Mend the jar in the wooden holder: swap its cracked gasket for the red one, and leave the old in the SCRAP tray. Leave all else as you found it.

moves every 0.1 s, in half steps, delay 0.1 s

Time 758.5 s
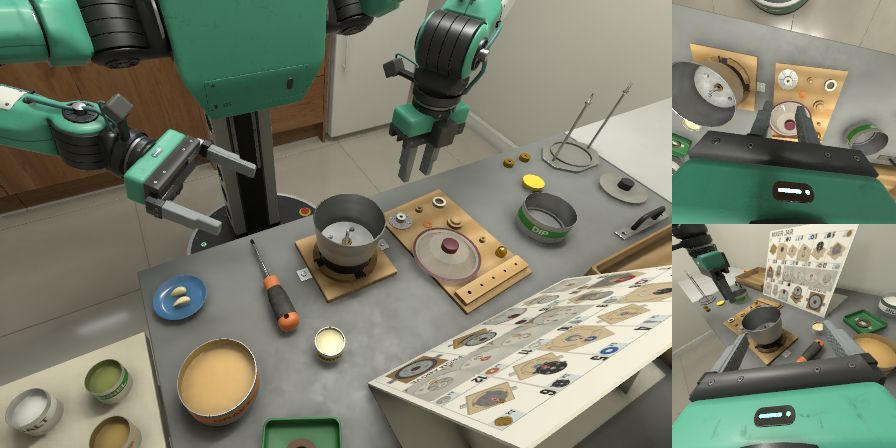C547 R469592342594526478477500403110e327555360 L539604374500600500589500547035e582518449

L576510559e558552575
L567518551e547550563
L553538542e535548545
L540564531e533562526
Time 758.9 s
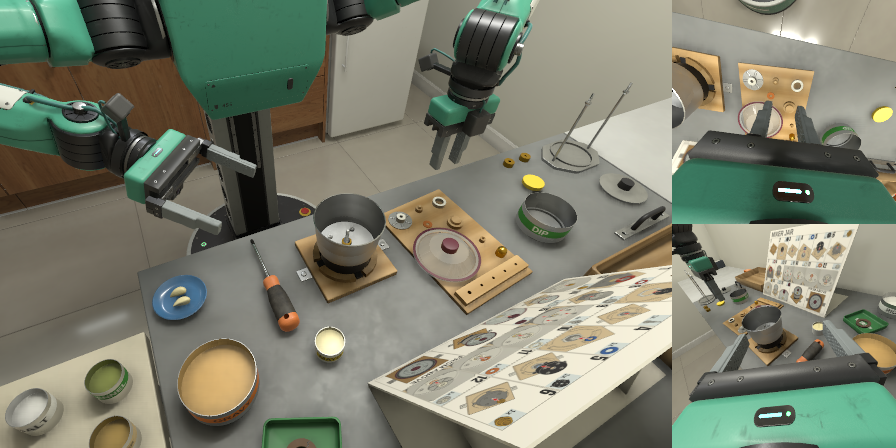C547 R469592342594526478477500403110e327555361 L555607386500600499589501547035e595529466

L524586521e527564505
L512600510e517552486
L502582504e507534477
L497542503
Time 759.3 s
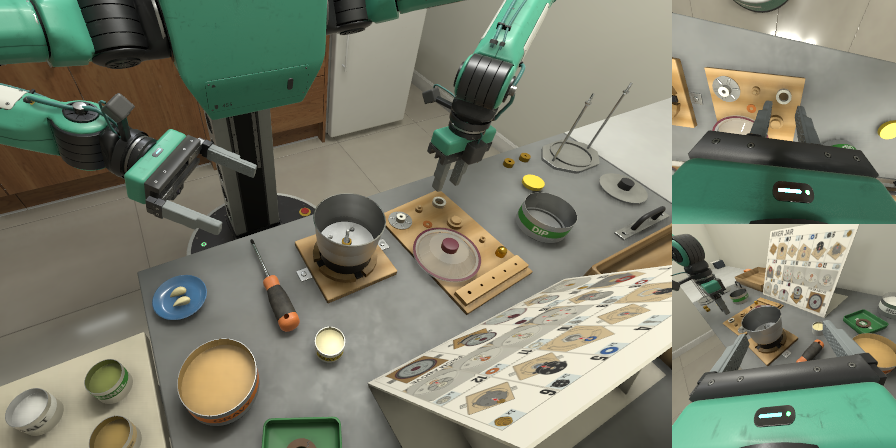C547 R469592342594526478477500403110e327555361 L559626389500600500589500546035e600540468

hold
hold
hold
L500498500
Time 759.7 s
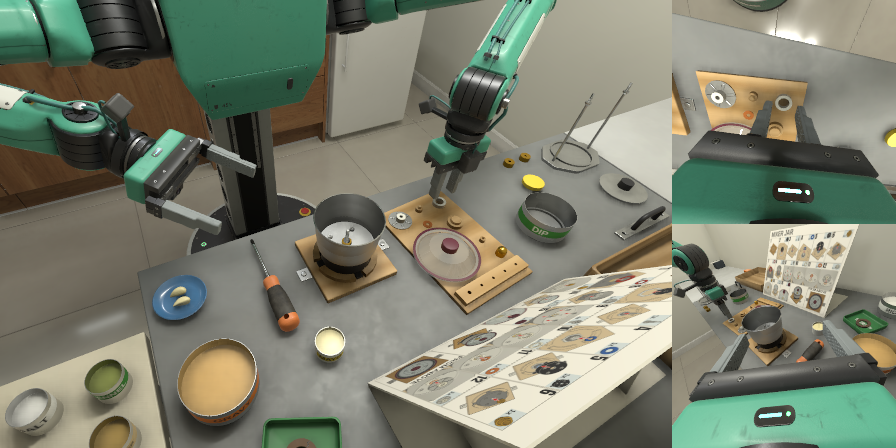C547 R469592342594526478477500403110e327555361 L559629389500600500589500546035e601543467

hold
L498498499
hold
hold
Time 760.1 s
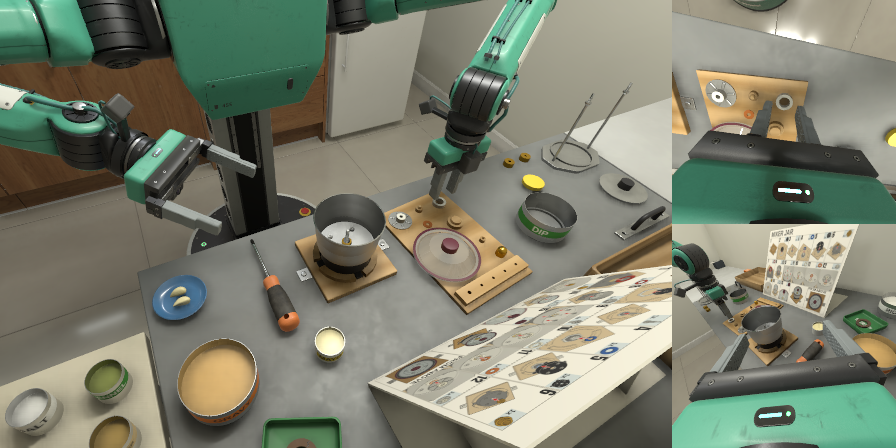C547 R469592342594526478477500403110e327555361 L559629389500600500589500546035e601542467

hold
L500518503e505522494
L500534503e509540492
L503536503e508536494
L502524501
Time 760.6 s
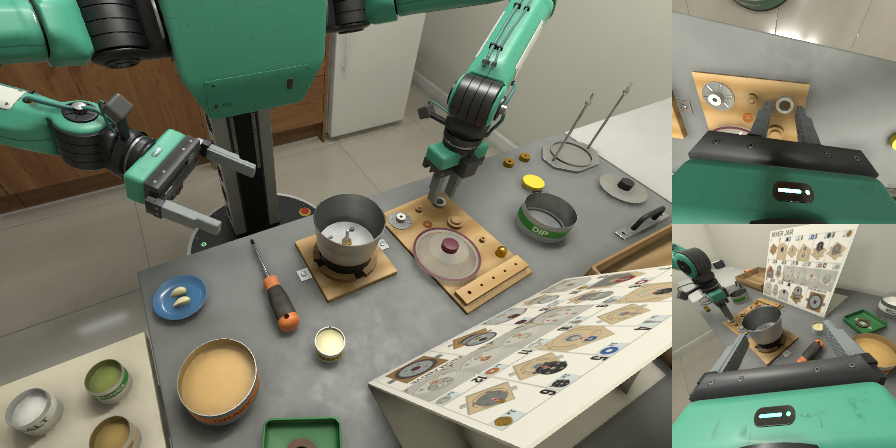C547 R469592342594526478477500403110e327555361 L559632389500600500589500546035e602546466

L499510502
L499502502
hold
L500498503500500500495
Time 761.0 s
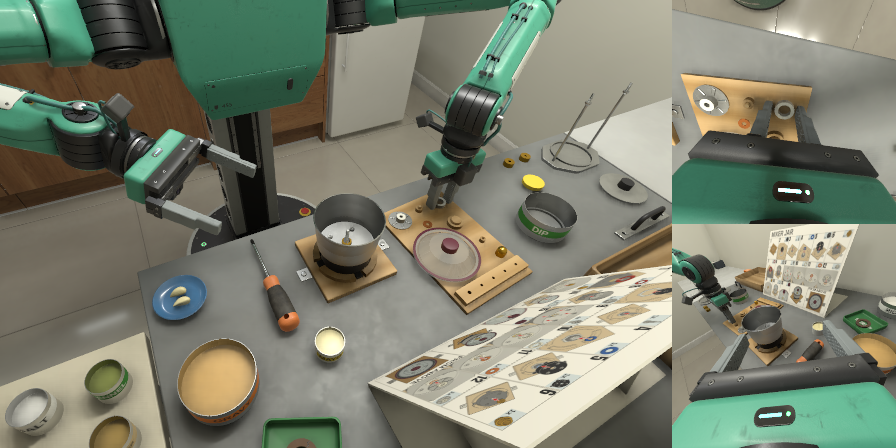C547 R469592342594526478477500403110e327555361 L559636389500600500589500546035e602549466

hold
L500498503500500500495
hold
L499500502500500500495
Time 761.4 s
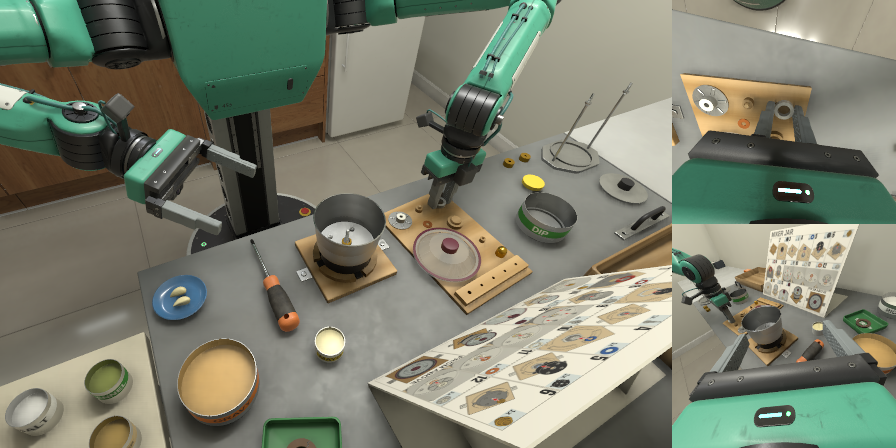C547 R469592342594526478477500403110e327555361 L559636389500600500589500546027e602549466

hold
L499498502500500500495
hold
L502498501500500500504
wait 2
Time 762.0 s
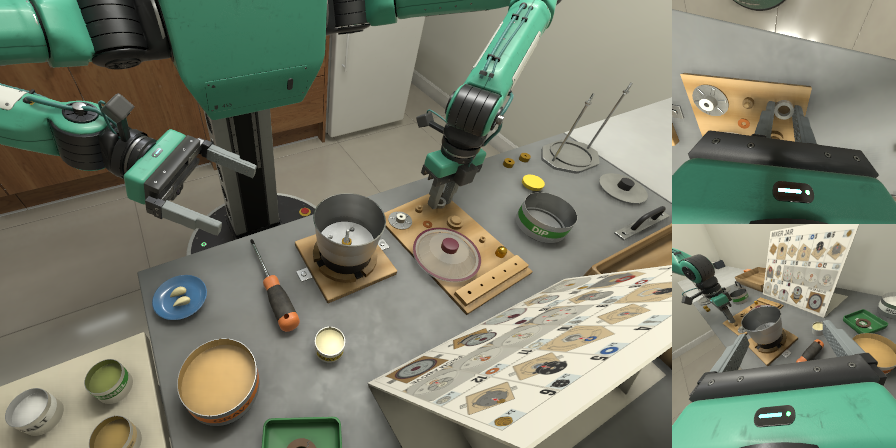C547 R469592342594526478477500403110e327555361 L559636389500600500589500546027e602549466

L499500502
hold
L497500503
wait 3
L500480503
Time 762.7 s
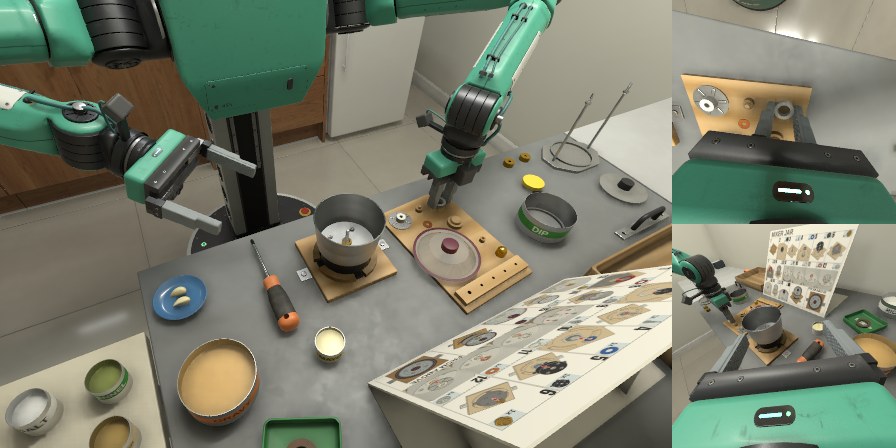C547 R469592342594526478477500403110e327555361 L559636389500600500589500546027e602549466

L500454503
L499424502
L497406503e493462518
L493400499e491458514
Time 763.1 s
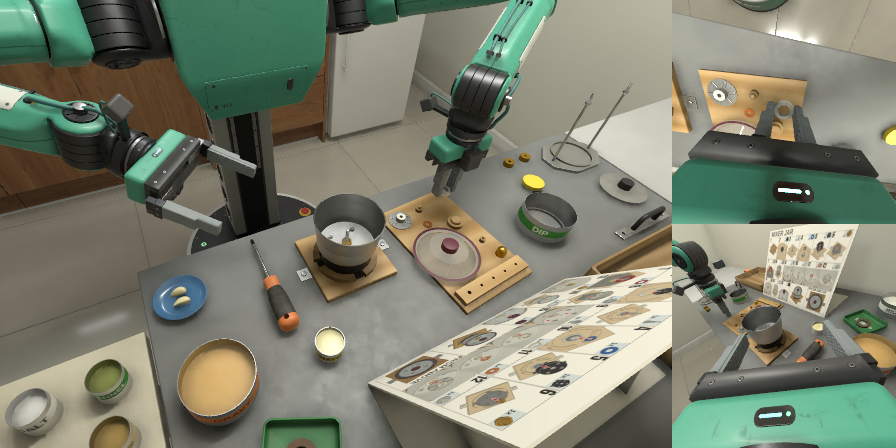C547 R469592342594526478477500403110e327555361 L559625389500600500589500546027e602546468

L485408493500502500500e487462500
L471426481500506500500e482466477
L458446470500510500500
L442466457500516500500
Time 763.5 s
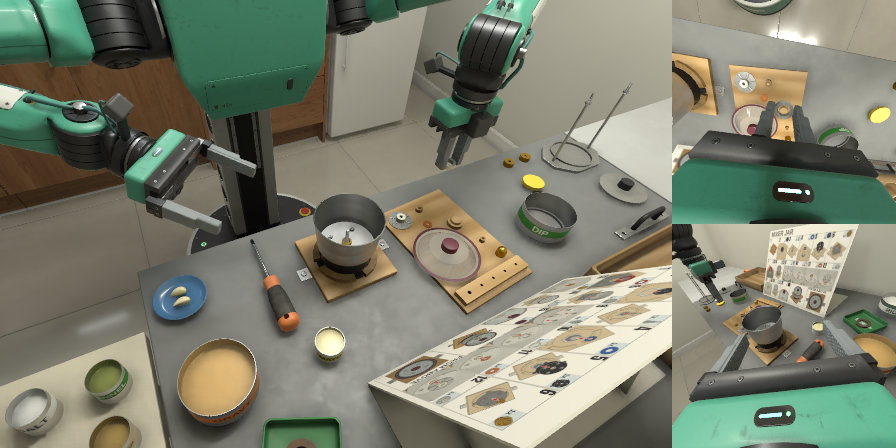C547 R469592342594526478477500403110e327555361 L555607386500600500590500544027e599538469

L430484449500518500500
L420494443500520500500e461482412
L417498440500520500500e455484410
L417498440499520502500e453492410
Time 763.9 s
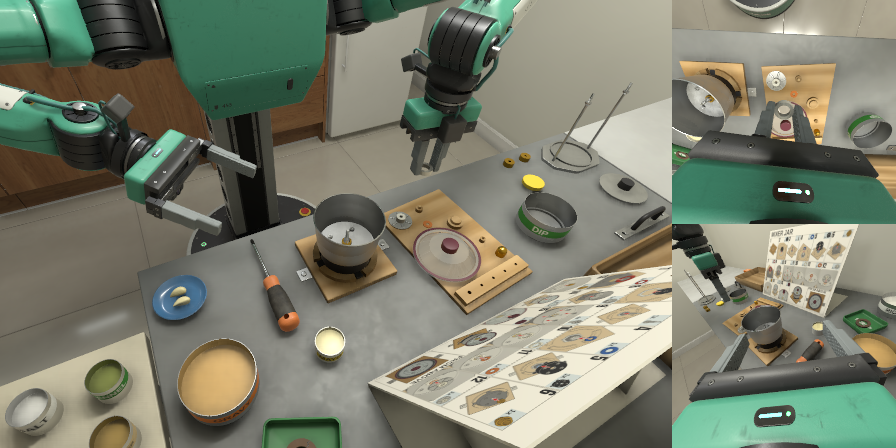C547 R469592342594526477477500403110e327555361 L540604375500600501595500531027e593533453

L417498440497520500500e450498413
L417498440497522500500e443498415
L417500440500522500500e439502417
L421502444500520500500e441506424
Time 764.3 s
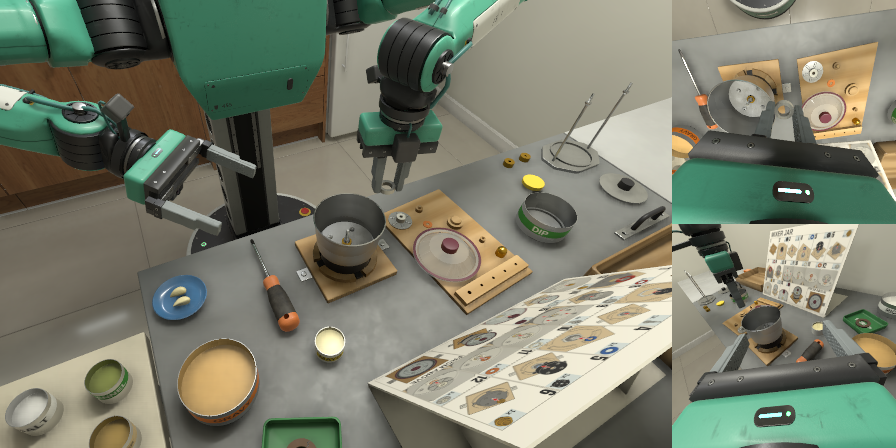C547 R469592342594526477477500403110e327555361 L522604361500600500599500516027e582531435

L431512452499520502500e449514433
L453534469497518500500e467524452
L476554485499516502500e484532466
L494540495499510502500e494524482
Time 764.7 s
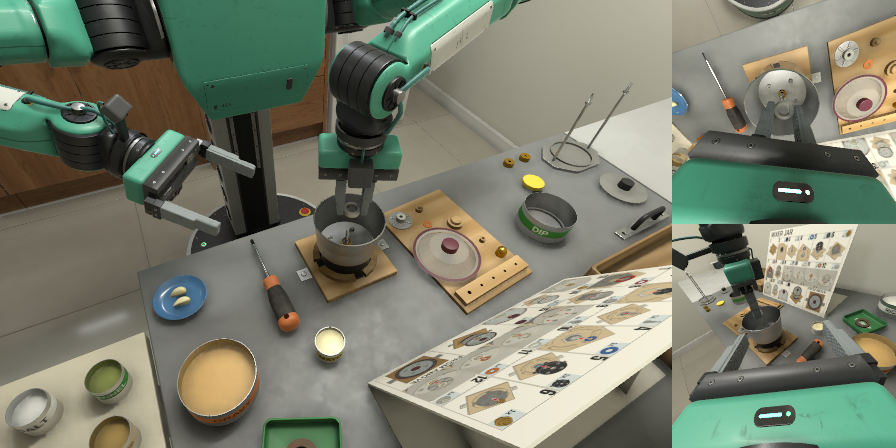C547 R468592342594526477477500403110e327555361 L509609352500600500600500502027e571534421

L500514500e498512493
hold
hold
hold
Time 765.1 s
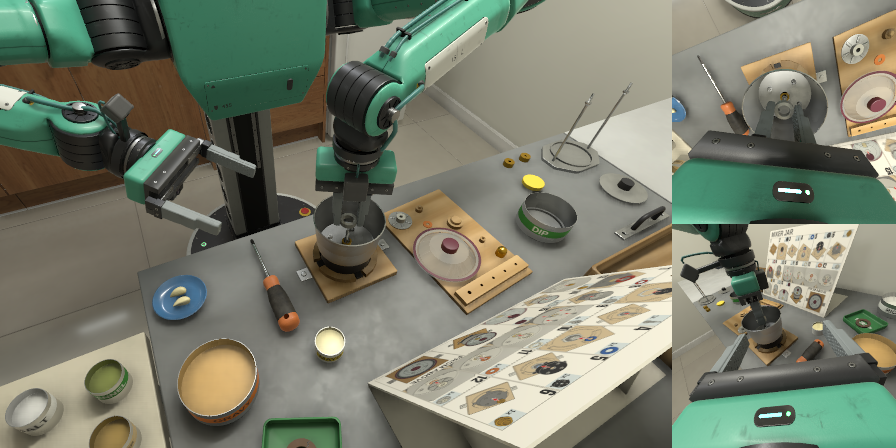C547 R469592342594526478477500403110e327555361 L508613352500600500600500499027e570537419

hold
L502498504
L503498505
hold
hold
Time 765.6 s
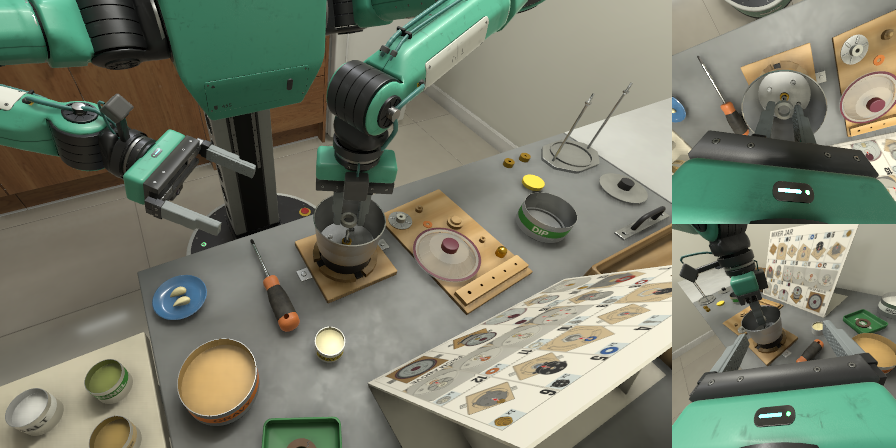C547 R469592342594526478477500403110e327555361 L509613352499600500600501499027e571537419

L502498501
hold
L502508501500500500490
L500528500
L500540500
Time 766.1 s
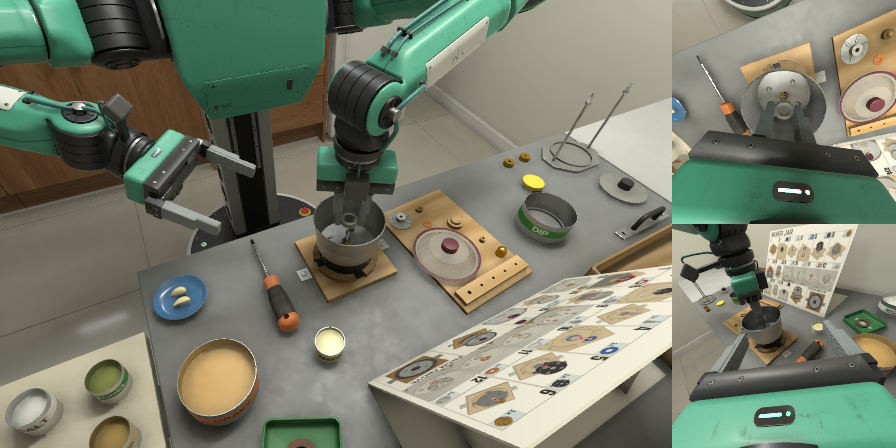C547 R469592342594526478477500403110e327555361 L509613352500600500600500499027e571537419

L500542500
L502534501
L500522503
L500514503
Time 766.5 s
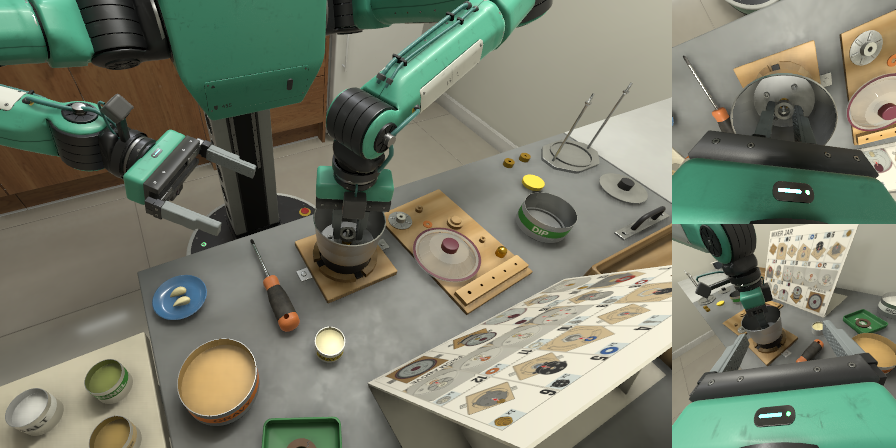C547 R469592342594526478477500403110e327555361 L509621351500600500600500499027e571542417

L500514503
L502516501
L503516503e497504495
L502514504500482500500
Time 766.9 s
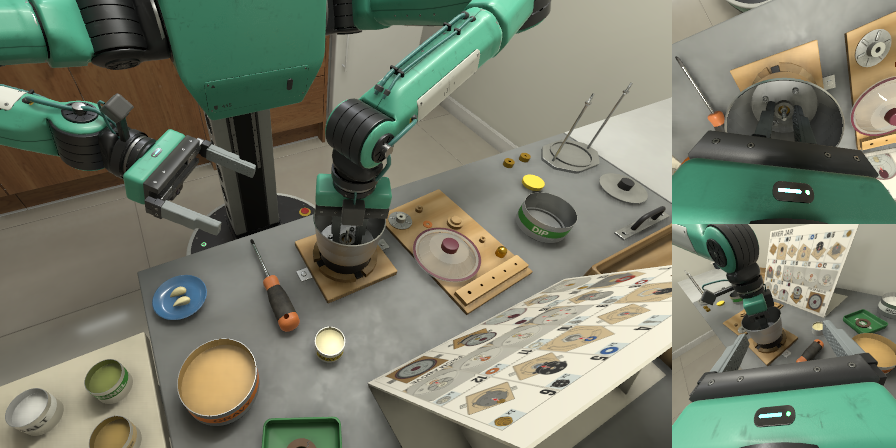C547 R469592342594526478477500403110e327555361 L509625351499600500600501499027e571544416

L502512504500448500500
L502512504500422500500e491494495
L503512503500414500500e488488495
L502512504502412501500e485484496
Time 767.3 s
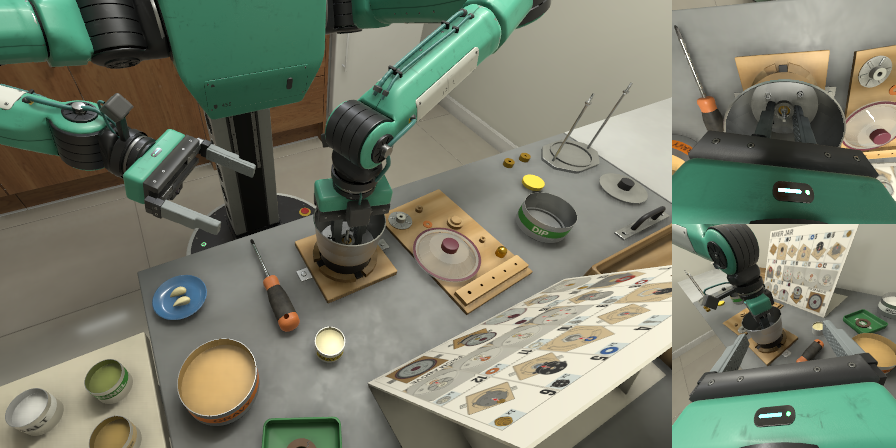C547 R469592342594526478477500403110e327555360 L509626351500600499595500530027e570541416

L500510503502412501500
L500506503500432500500
L500500503500464500500
L500496503
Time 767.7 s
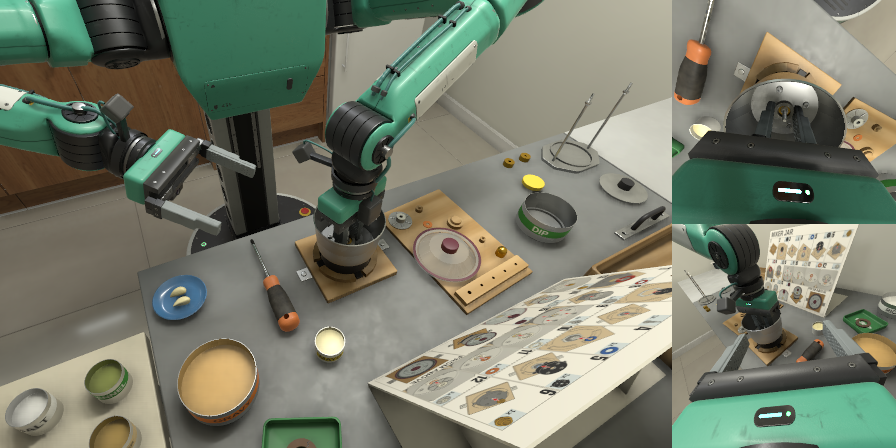C547 R469592342594526478477500403110e327555360 L509626351500600500563500577027e567537416

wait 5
L500494503
hold
hold
hold
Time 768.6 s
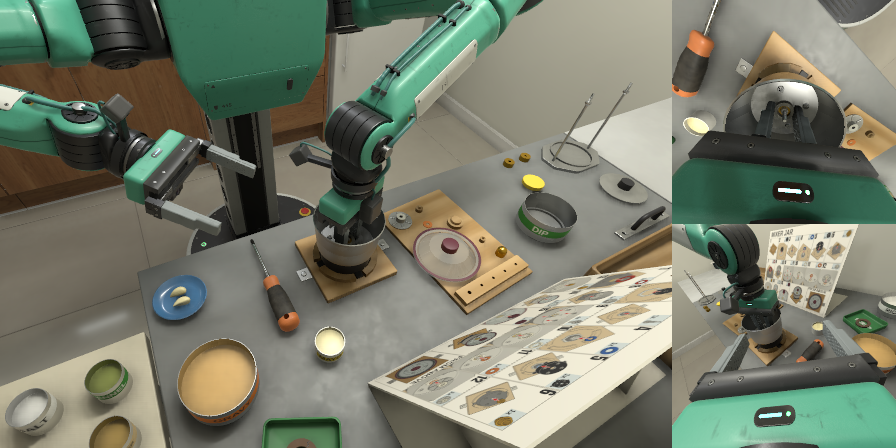C547 R469592342594526478477500403110e327555361 L509626351500600500559500580027e567537416

hold
L500496503500500500510
L502496504500500500506
L500496503
hold
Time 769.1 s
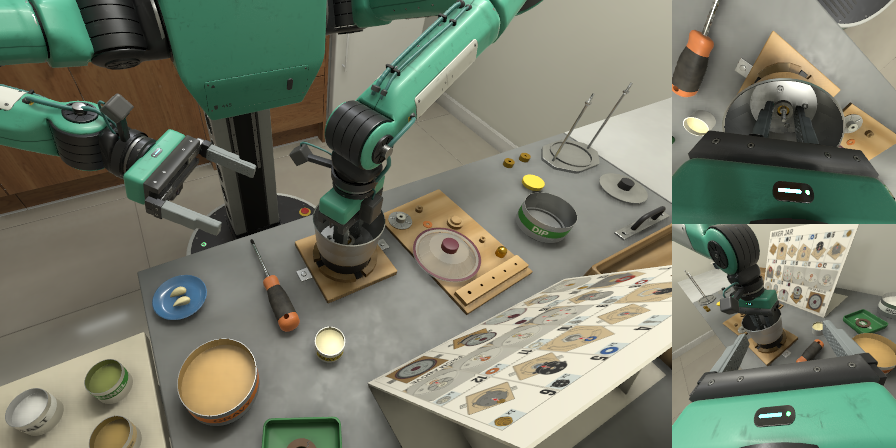C547 R469592342594526478477500403110e327555361 L509626351500600500559500580031e567537416

L500494503
L500484503
L500472503499500502486
L500476503
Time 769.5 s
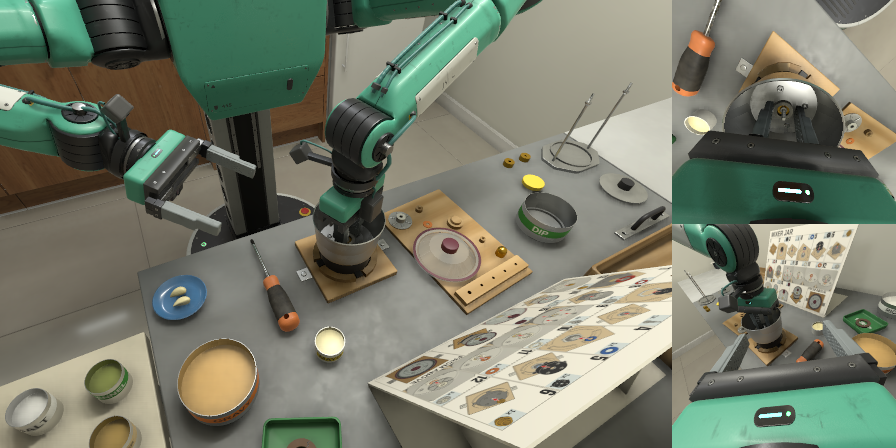C547 R469592342594526478477500403110e327555361 L509624351500600500560500580027e567536416

hold
L500494503
hold
L500502503
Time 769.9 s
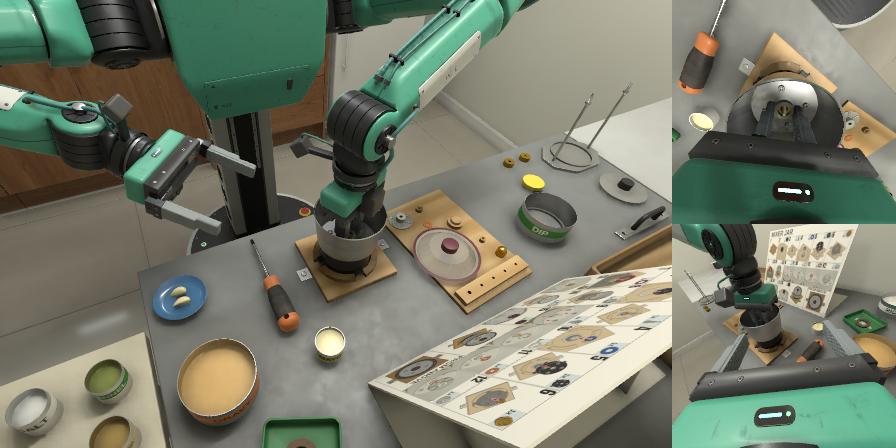C547 R469592342594526478477500403110e327555361 L509622351499600500559500580027e568535417

L500510503
L500514503
L500514503
L500514503
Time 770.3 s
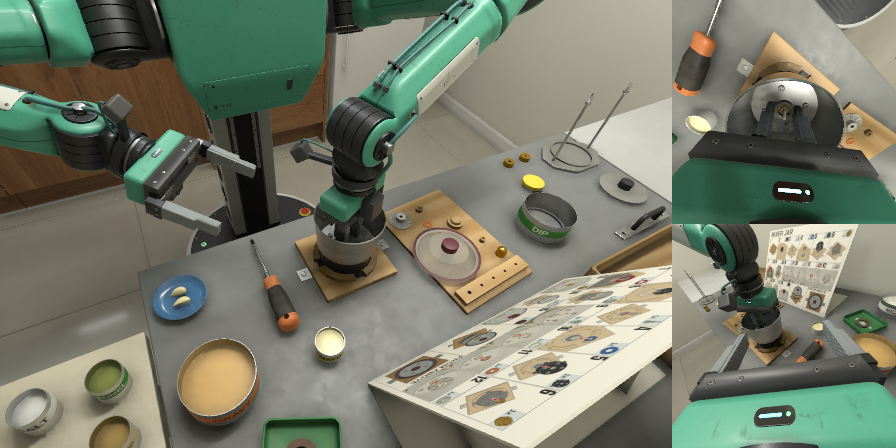C547 R469592342594526478477500403110e327555361 L509625351499600500559500580027e568537417

L500514503e494506492
L500516503
hold
L502516504500500500500
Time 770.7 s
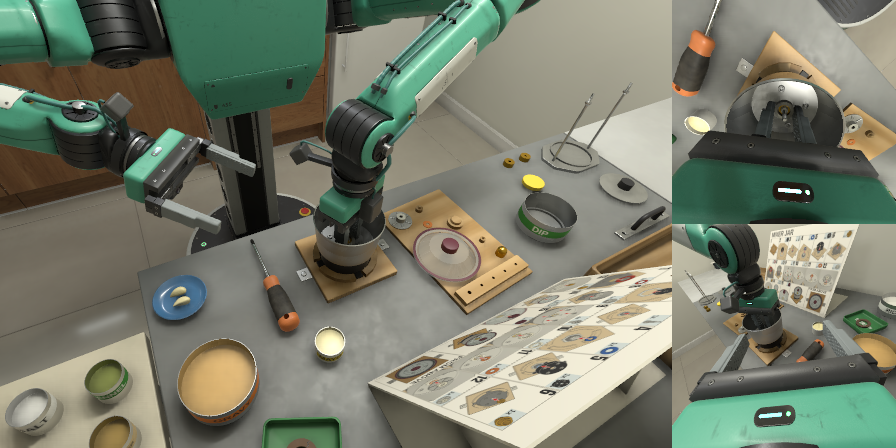C547 R469592342594526478477500403110e327555360 L509625351500600500559500580027e567537416

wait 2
L500512503
L500508503
L500502503
L500498503
hold
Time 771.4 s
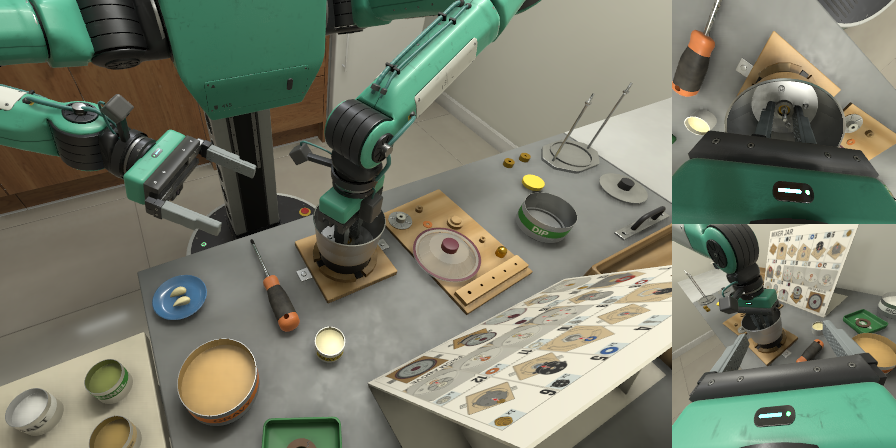C547 R469592342594526478477500403110e327555361 L509625351500600500559500580027e567537416

hold
L502494504
L502492504
L500490503
hold
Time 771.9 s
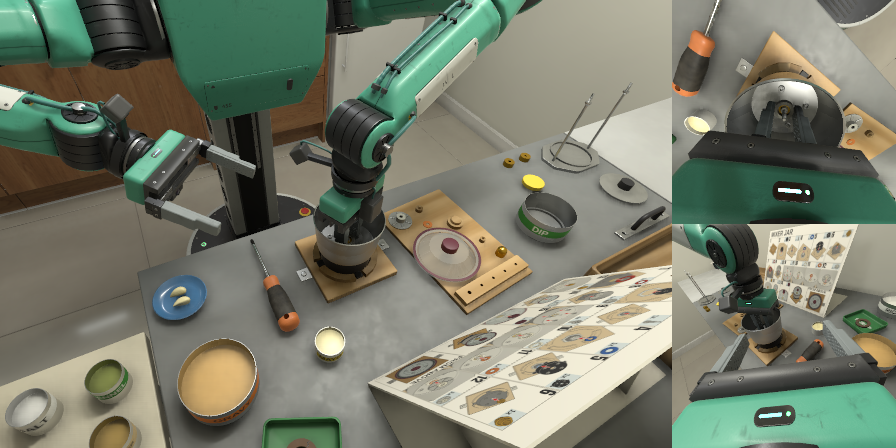C547 R469592342594526478477500403110e327555361 L509625351500600500559500580027e568536417

hold
hold
L500500503
L500502503
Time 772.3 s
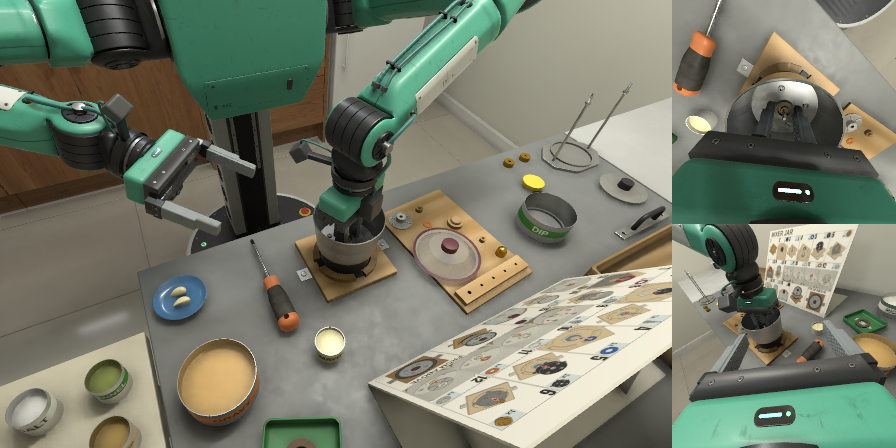C547 R469592342594526478477500403110e327555361 L509625351500600500559500580027e567536417

L500502503
L500500503500500500510
L500500503500500500506
hold
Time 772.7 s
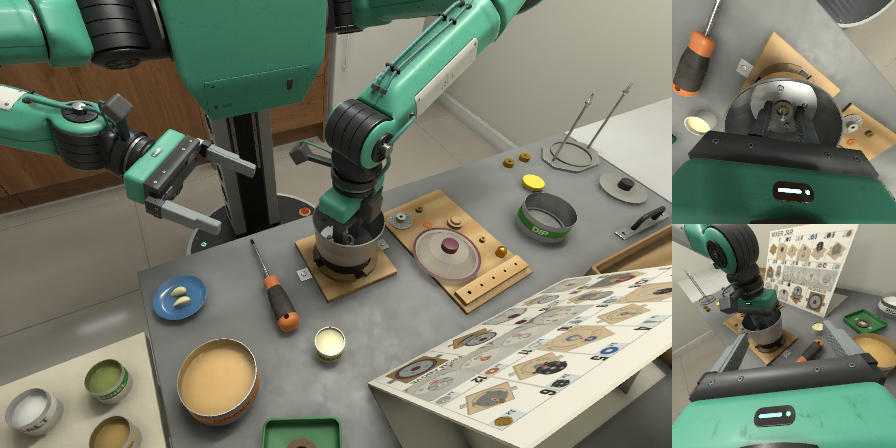C547 R469592342594526478477500403110e327555361 L508625351500600500559500580034e567537416

hold
L502502504
L502496504
L502488504
L502482504
L500482503
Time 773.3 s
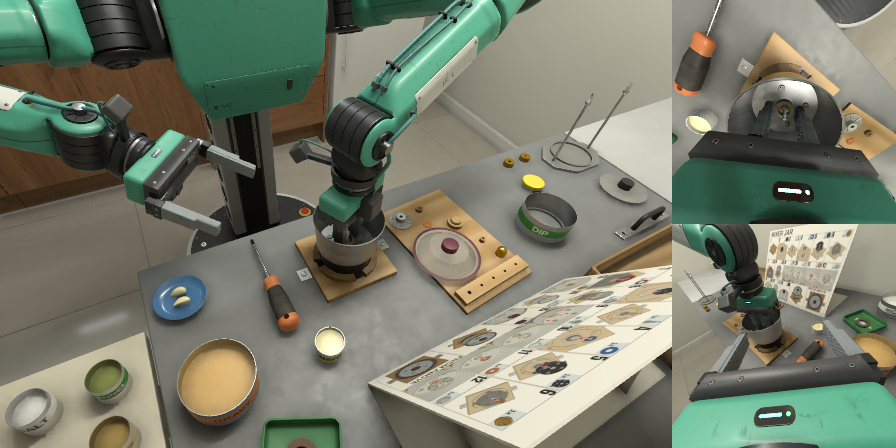C547 R469592342594526478477500403110e327555361 L509624351500600500559500580033e568536417

L500488503
hold
hold
hold
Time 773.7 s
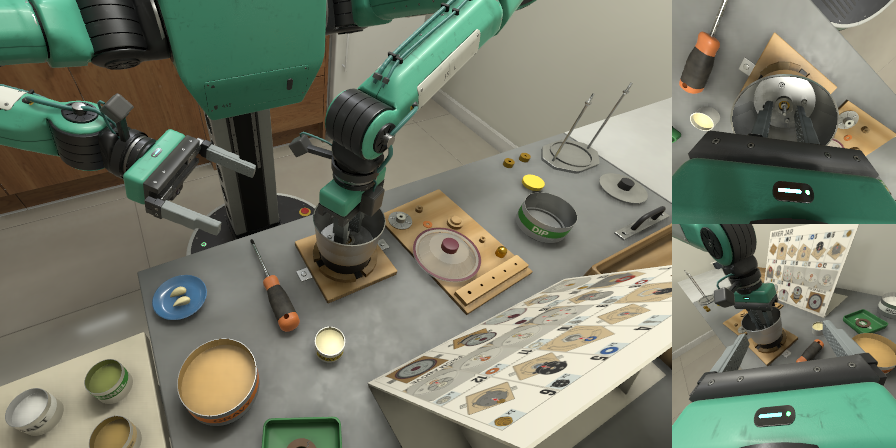C547 R469592342594526478477500403110e327555361 L509622351500600500559500580033e568535417

L500498503500500500484
hold
hold
hold
L500504503
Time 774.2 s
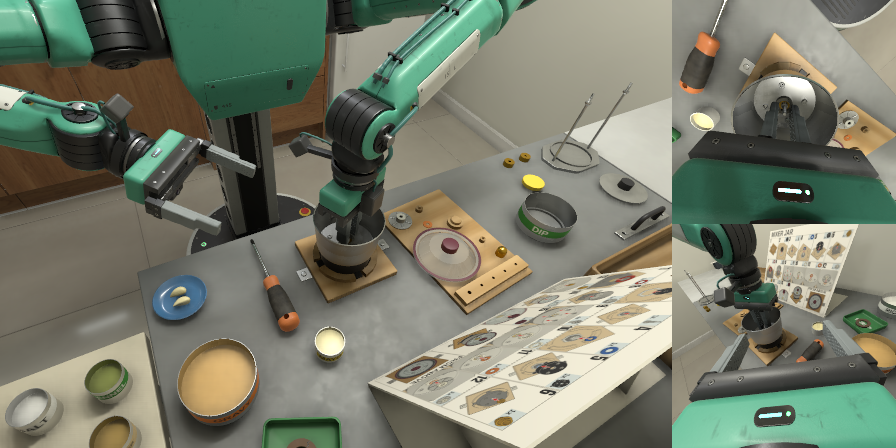C547 R469592342594526478477500403110e327555361 L509622351500600500559500580017e568535417

L500510503
L502516504
L503516503
L502516501
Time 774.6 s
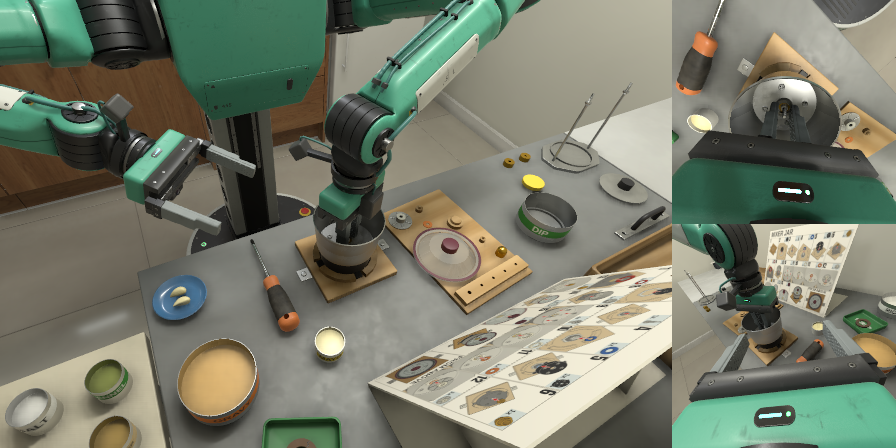C547 R469592342594526478477500403110e327555361 L509624351500600500559500580017e568536417

L502524501e496510492
L502528501
hold
hold
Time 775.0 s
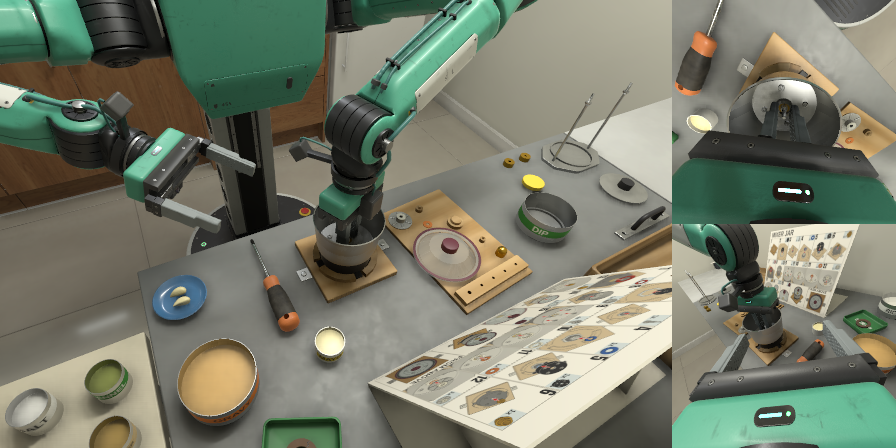C547 R468592343594526478477500403110e327555360 L509624351500600499559500580017e567536416

hold
hold
L502502501
L502476501
L502448501
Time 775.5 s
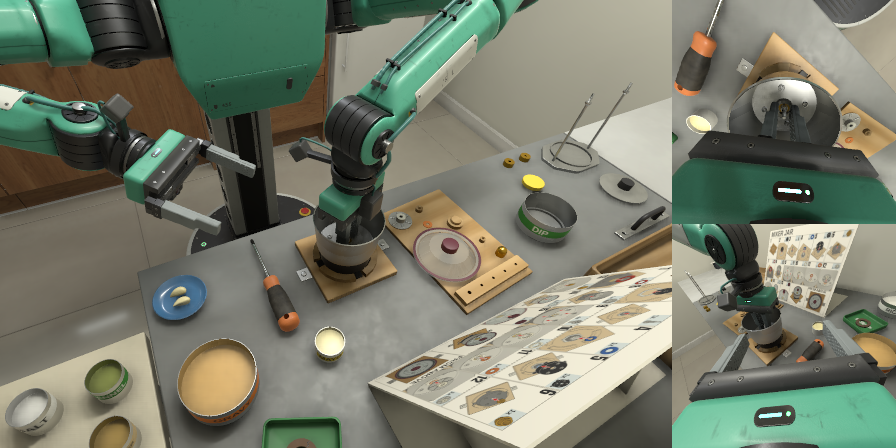C547 R469592342594526478477500403110e327555360 L509624351500600500559500580017e567536416

L502428507e500466518
L511420515e505462525
L526420519500504500508e517466535
L554446529500510500500e538484548
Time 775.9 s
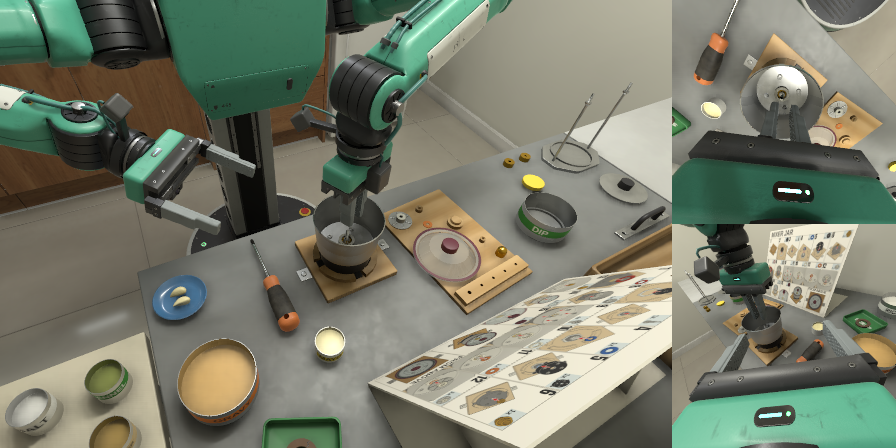C547 R468592342594526478477500403110e327555361 L510609352500600500560500580017e568530421

L577478542500516500500e555500559
L594494550500520500500e565510568
L597498556500520500500e564516573
L596504554500520500500e559518573
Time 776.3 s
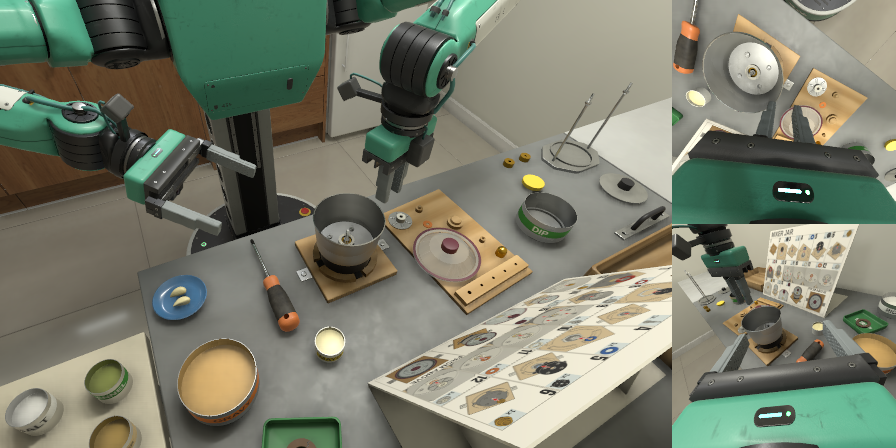C547 R469592342594526478477500403110e327554360 L527604361500600500569500572025e579528433

L588508551500520500500
L578516544500520500500
L566532537501520498500
L551558527501520498500e526534525
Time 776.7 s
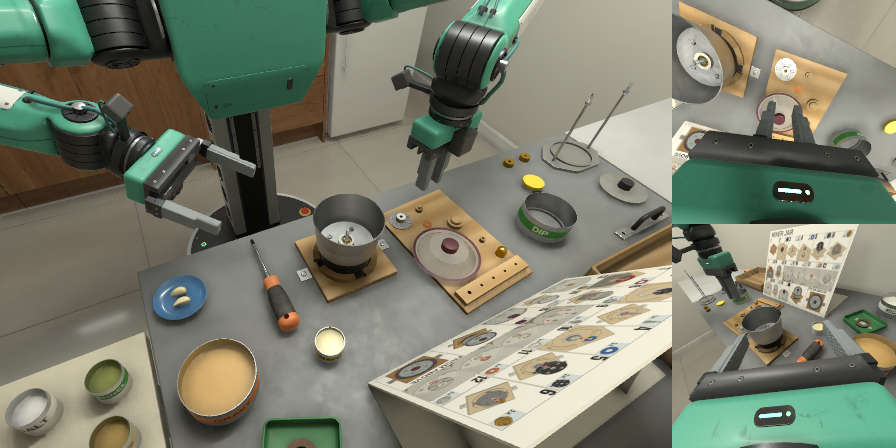C547 R469592342594526478477500403110e327555361 L545607370499600499579501561025e591533449

L534582518501520498500e521538510
L517598511500520500500e515546492
L506600505500518500500e510548482
L500564503500510500500
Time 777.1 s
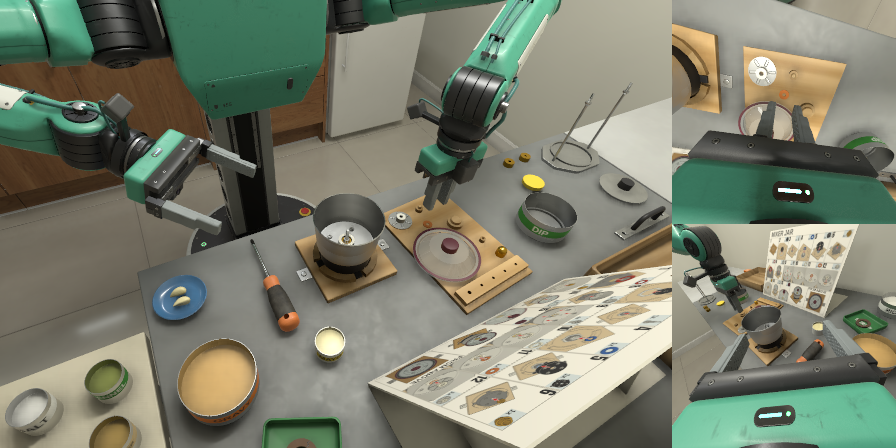C547 R469592342594526478477500403110e327555361 L551625374500600500587500549025e596541452

L499522502
hold
hold
hold
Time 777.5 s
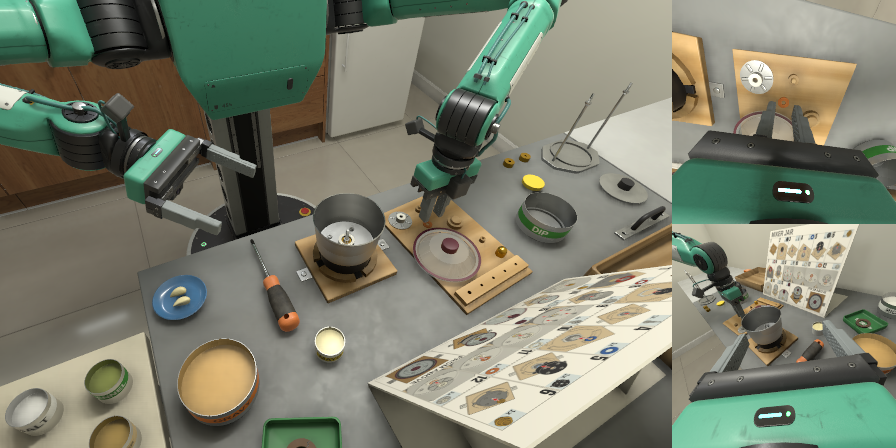C547 R469592342594526478477500403110e327555361 L551630374500600500588500547025e596545450

hold
hold
L499498502
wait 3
L500516503
L500530503
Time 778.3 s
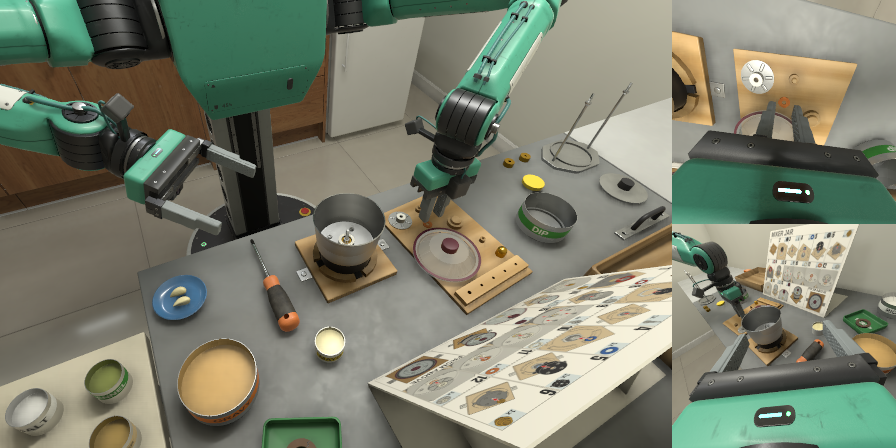C547 R469592342594526478477500403110e327555361 L551630374500600500588500547025e596545450

L502532501
L500524500
hold
L500504503
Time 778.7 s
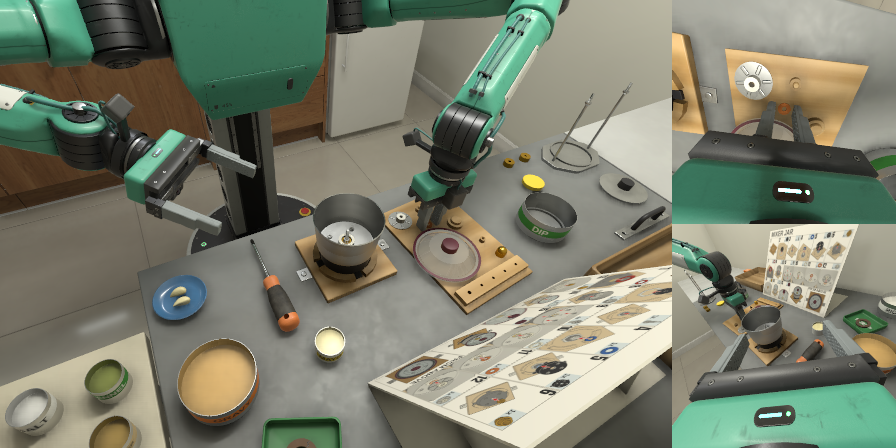C547 R469592342594526478477500403110e327555361 L551636373500600500588500547025e596548448

L500504503500502500497
hold
L500504503500500500497
hold
